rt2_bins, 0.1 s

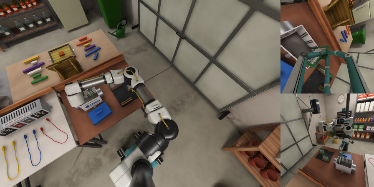R 701 -16 1043, 68 -28 -68, 13 -87 48, 7, tips 0 -10 201, 6 3 199, -12 6 202. Camera 44 -45 1889, 33 -29 -90, -65 -76 0

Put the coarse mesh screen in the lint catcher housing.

0 128 128 128 128 128 128 255 128 127 128 129 130 129 128 128 128
